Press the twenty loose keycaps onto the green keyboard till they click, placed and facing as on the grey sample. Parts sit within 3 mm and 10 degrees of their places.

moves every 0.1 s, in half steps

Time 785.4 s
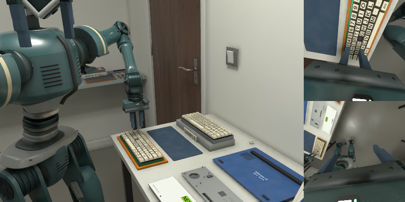C519 R450517392499600500459500409110e385488367 L476632548499600500407499464028e459530604

L507488516e515450489
L509488516e518450484
L508488518e517452481
L508488518e517450479
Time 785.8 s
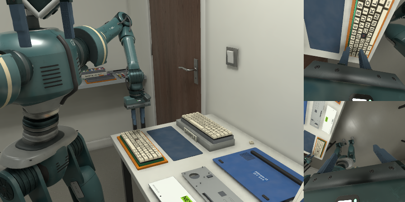C519 R450517392499600500459500409110e385489367 L478629552499600500407499464028e463519601

L512480527e525426463
L517470541500498498500e537396435
L522466548e549388411
L522466548e557402392
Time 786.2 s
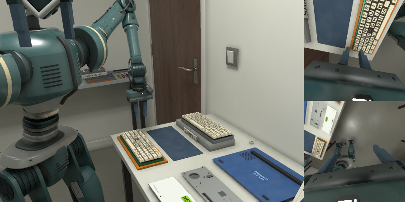C519 R450517392499600500459500409110e385488367 L481623560500600500407500464028e471499587

L522466546e560422380
L521470544e556448386
L521476542e546472406
L520478537498502498500e523484444
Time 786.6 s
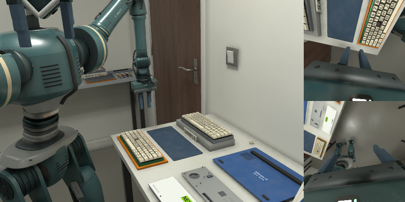C519 R450517392499600500459500409110e385488367 L485617569499600500407500464028e483487564

L512484529e505490479
L506494518500500500500e498496498
L502500509e497500503
hold
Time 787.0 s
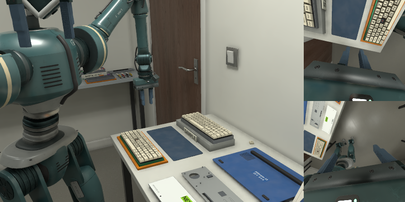C519 R450517392499600500459500409110e385489367 L487615574499600500406499465028e483486561

hold
hold
B502498500
B506493500
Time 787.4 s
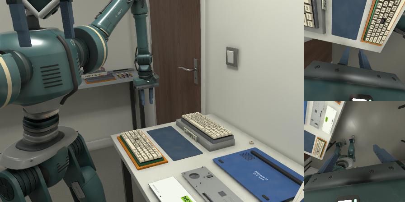C519 R450517391499600500459500409110e385489367 L488615573499600500406499465028e483486561

B512487500
B518481500
B524475500
B528471500
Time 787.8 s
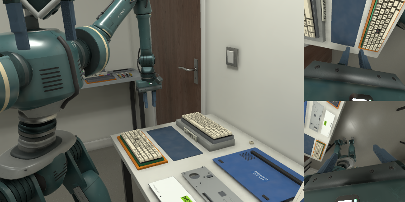C519 R454517381499600500459500409110e388488357 L491615564499600500406499465028e487486551

B530468499
B532467499
B533466499
B532467500
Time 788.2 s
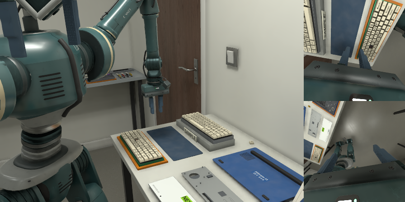C519 R461517359499600500459500409110e395488338 L499615542499600500406499465028e494486531

B529469500
B526472500
B522477500
B517482500
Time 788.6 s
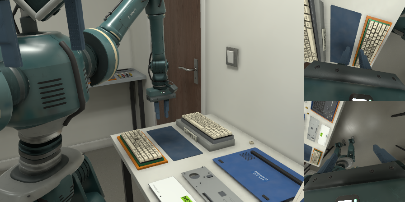C519 R467517344499600500459500409110e401489322 L504615526499600500406499465028e500486515

B511488499
B505495499
hold
hold
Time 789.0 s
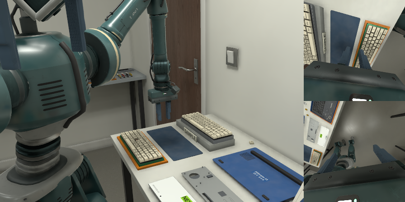C519 R467517341499600500459500409110e402489318 L506615524499600500406499465028e501486511

hold
hold
hold
R500506500e500506500 L500506500e500506500
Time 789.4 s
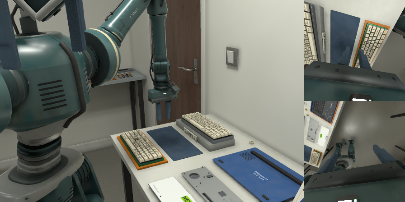C519 R467517342499600500459500409110e402489318 L506615524499600500406499465028e501486511

R500520500e500520500 L500522500e500520500
R500536500e500536500 L500538500e500536502
R500548500e500544498 L500546500e501546504
R500550500e499546496 L500548500e500546508
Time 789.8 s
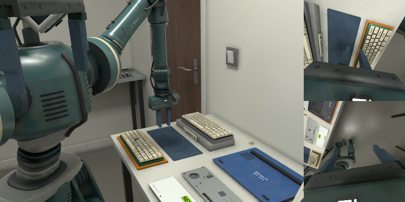C519 R467526342499600500459500409110e402495317 L506623524499600500406499465028e501493512

R500546500e500542498 L500546500e501544506
R500534500e502538502 L500534500e499536494
R500516500e501526504 L500518502e497520485
L500504500
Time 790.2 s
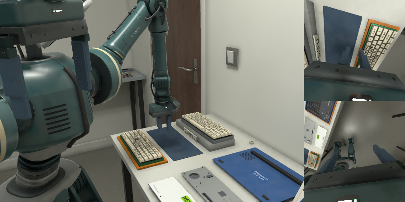C519 R467532342499600500459500409110e402503318 L506630524499600500406499465028e501501511

hold
hold
hold
R500502500
L502500500
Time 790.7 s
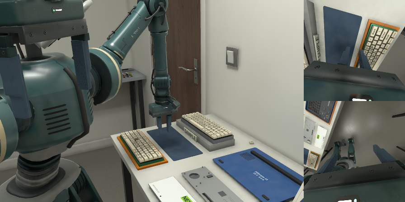C519 R467532342499600500459500409110e402503318 L506630524499600500406499465028e501501511

L512500503501494496500
L527500508502486490500
L543500511503480484500
L556498514505472479500
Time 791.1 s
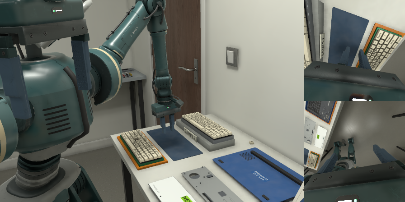C519 R467532342499600500459500409110e402503318 L511629525506600502410506457028e499501514

L564496516506464475500
L572492518504456474500
L576486519502450474500
L574482516498444473500e449530573
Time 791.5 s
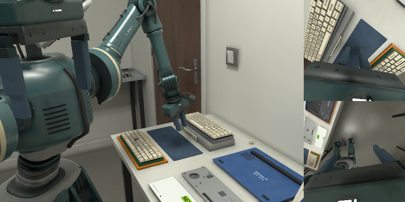C519 R467532342499600500459500409110e402504318 L525628529522597508428522435028e490503526

L571482512493440474500e446542578
L564480506490440479500e454552570
L558478498487440483500e462556561
L549478490484442488500e470560555
